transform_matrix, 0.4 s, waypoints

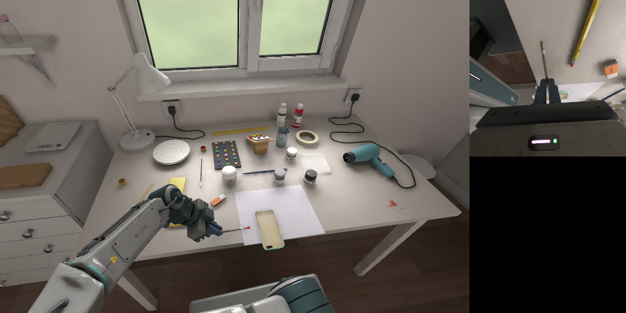R 347 121 789, -3 -56 -83, 100 -5 -1, 5. Base. Head -11 42. Camera 5 134 1420, 72 -14 -67, -20 -98 0
matrix: 0.037 0.999 -0.033 0.347 0.829 -0.049 -0.557 0.121 -0.558 -0.007 -0.830 0.789; gripper: 0.005
base: 0.000 0.000 0.000
head: -0.197 0.740

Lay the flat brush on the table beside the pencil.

matrix: 0.038 0.999 -0.031 0.348 0.830 -0.049 -0.556 0.122 -0.557 -0.005 -0.831 0.765; gripper: 0.000
